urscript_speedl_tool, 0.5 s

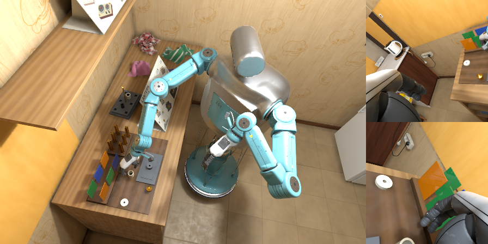R -213 1190 509, 1 100 1, -86 1 -52, 50, tips 15 14 125, 24 79 125, 6 79 126. L 193 884 444, 0 100 0, 77 0 64, 96, tips 15 12 123, 21 -106 124, 4 -106 125. Base. Camera 1271, 5 82 58, 100 -7 0

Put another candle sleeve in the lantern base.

speedl(in_tool([0.004, 0.001, 0.024, -0.01, 0.01, -0.03]), a=5) # right
rq_move(122) # right
set_thumb([0.000, 0.000, 0.000]) # right
set_index([0.000, 0.000, 0.000]) # right
set_middle([0.000, 0.000, 0.000]) # right
speedl(in_tool([0.000, 0.000, 0.000, 0.00, 0.00, 0.00]), a=5) # left
rq_move(0) # left
set_thumb([0.000, 0.000, 0.000]) # left
set_index([0.000, 0.000, 0.000]) # left
set_middle([0.000, 0.000, 0.000]) # left
set_base([0.000, 0.000, 0.000])
